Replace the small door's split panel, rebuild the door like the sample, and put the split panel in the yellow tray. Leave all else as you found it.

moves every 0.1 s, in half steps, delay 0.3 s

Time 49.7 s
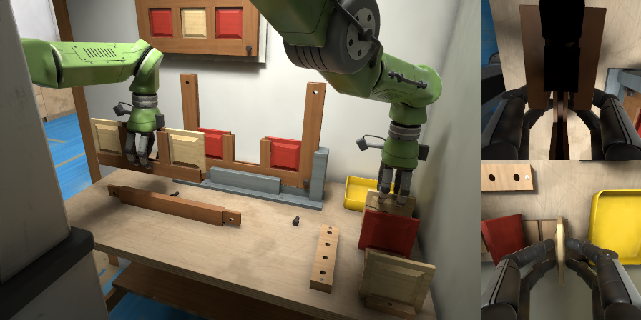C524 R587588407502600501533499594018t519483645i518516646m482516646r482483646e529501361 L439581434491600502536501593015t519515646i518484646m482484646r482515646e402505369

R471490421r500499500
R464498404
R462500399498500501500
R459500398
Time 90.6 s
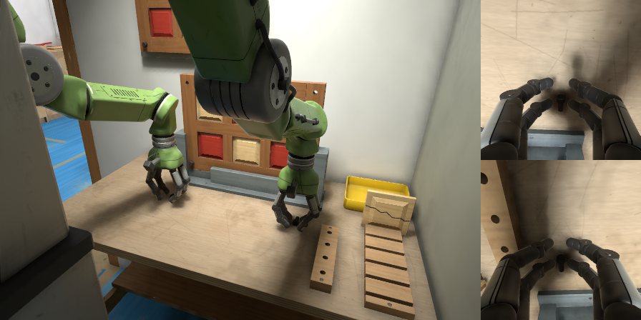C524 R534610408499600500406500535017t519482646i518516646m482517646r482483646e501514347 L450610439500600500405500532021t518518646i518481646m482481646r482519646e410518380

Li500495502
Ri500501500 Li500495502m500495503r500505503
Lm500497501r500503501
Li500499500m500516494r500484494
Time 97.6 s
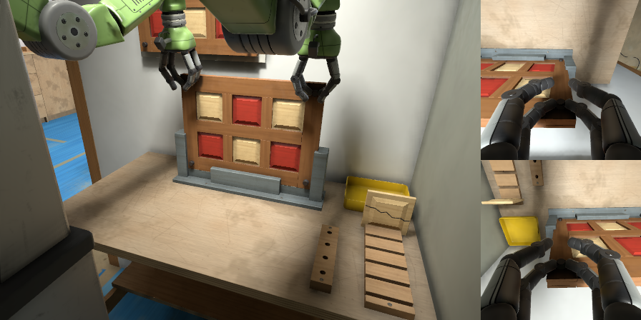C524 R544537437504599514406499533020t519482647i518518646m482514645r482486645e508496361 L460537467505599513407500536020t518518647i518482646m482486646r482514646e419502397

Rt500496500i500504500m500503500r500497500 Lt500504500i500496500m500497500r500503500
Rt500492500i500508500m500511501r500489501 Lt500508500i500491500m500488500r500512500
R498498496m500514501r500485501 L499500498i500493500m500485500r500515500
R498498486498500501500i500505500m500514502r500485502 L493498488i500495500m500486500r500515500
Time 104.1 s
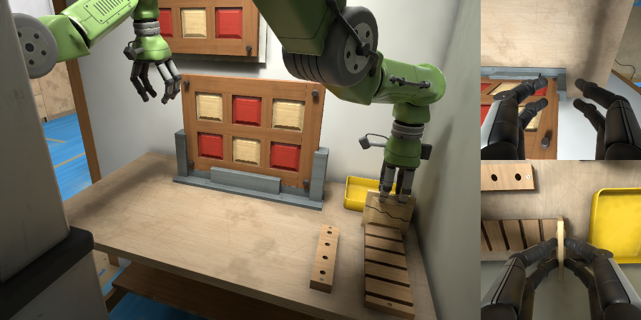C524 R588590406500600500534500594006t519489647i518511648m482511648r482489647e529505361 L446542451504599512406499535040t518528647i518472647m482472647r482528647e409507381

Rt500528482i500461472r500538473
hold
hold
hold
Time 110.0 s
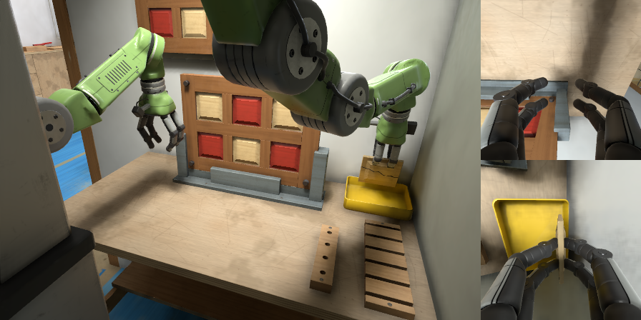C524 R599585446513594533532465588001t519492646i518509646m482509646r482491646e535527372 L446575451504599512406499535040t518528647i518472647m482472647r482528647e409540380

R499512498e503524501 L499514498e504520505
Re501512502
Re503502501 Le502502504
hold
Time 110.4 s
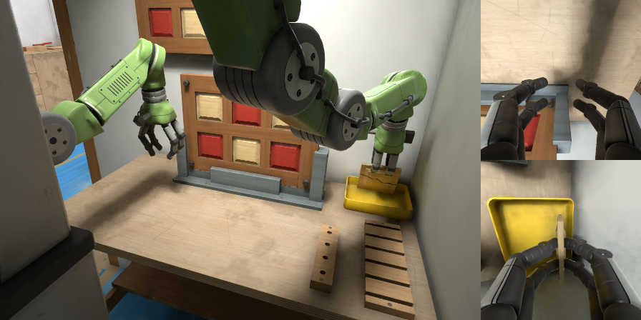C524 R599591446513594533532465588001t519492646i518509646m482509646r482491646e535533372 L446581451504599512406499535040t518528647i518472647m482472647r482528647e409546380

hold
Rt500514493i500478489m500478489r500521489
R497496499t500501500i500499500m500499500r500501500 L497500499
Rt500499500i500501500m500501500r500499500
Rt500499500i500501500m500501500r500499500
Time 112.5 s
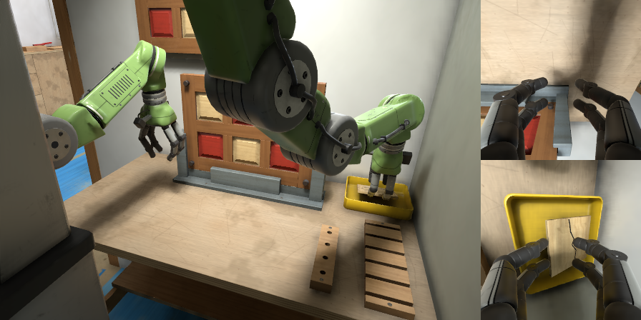C524 R596603438512594533531465588036t519474646i518526646m482526646r482474646e530541366 L446582451504599512406499535040t518528647i518472647m482472647r482528647e409547381

R498450496
R495446493t500499500
R491434484
R489422474
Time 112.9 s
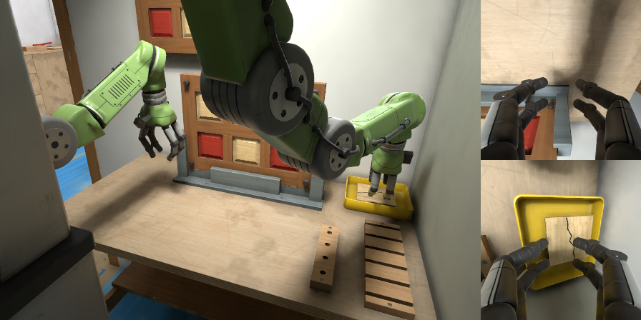C524 R595599437512593533531465588036t519475646i518526646m482526646r482474646e530541365 L446582451504599512406499535040t518528647i518472647m482472647r482528647e409547381

R488416466
R488418466
R488434472
R490456480
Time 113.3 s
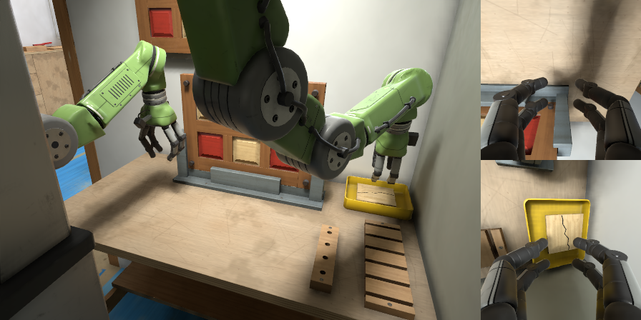C524 R594585434513593533531464588037t519474646i518526646m482526646r482474646e528541363 L446582451504599512406499535040t518528647i518472647m482472647r482528647e409547381

R496476491
R498492496
hold
hold
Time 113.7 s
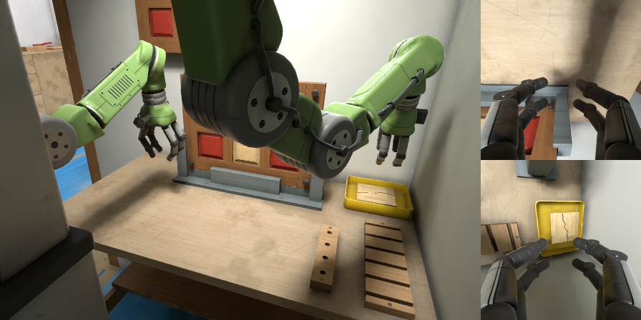C524 R592571428513593533531464588037t519474646i518526646m482526646r482474646e528539361 L446582451504599512406499535040t518528647i518472647m482472647r482528647e409547381

hold
hold
hold
hold
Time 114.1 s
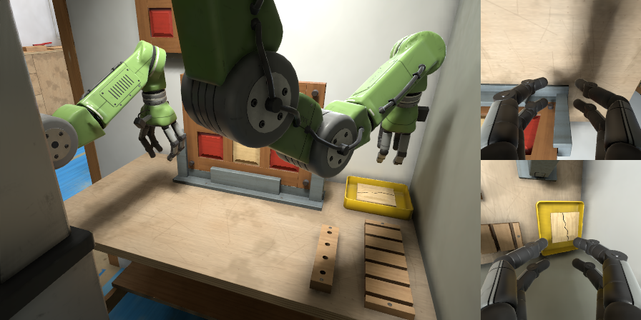C524 R592571427512594533531465588037t519474646i518526646m482526646r482474646e528538361 L446582451504599512406499535040t518528647i518472647m482472647r482528647e409547381

hold
hold
hold
hold
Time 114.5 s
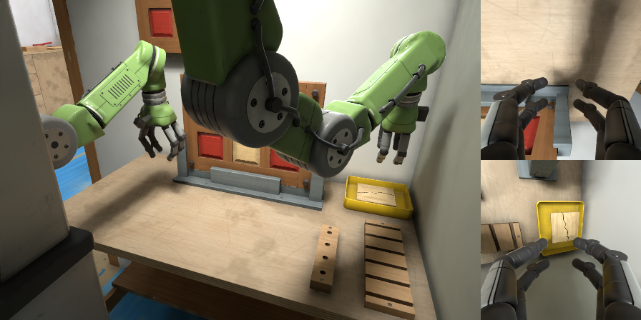C524 R592571427512594533531465588037t519474646i518526646m482526646r482474646e528538361 L446582451504599512406499535040t518528647i518472647m482472647r482528647e409547381

hold
hold
hold
hold
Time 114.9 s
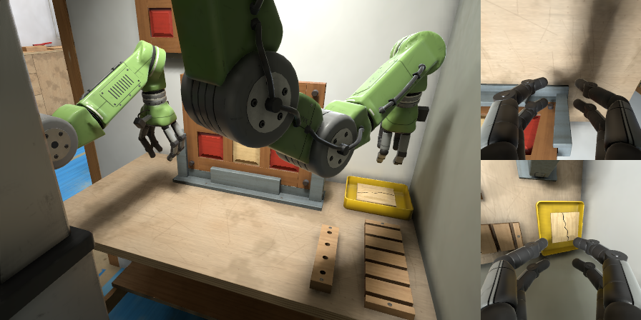C524 R592571428512594533531465588037t519474646i518526646m482526646r482474646e528538361 L446582451504599512406499535040t518528647i518472647m482472647r482528647e409547381

done
